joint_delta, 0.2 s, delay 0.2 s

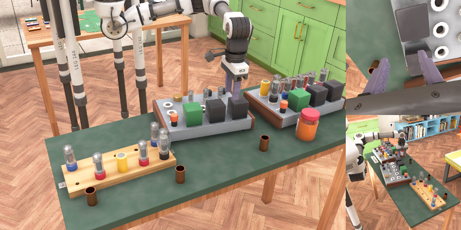R joints -69 104 91 92 76 89 83, 743 205 172, -1 -1 -100, -96 27 0, 48. Torso joints 631. Base. Camera 1504 -473 729, -73 42 -54, 51 86 -1

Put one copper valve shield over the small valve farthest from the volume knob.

R633450548267539490604500 B500500500
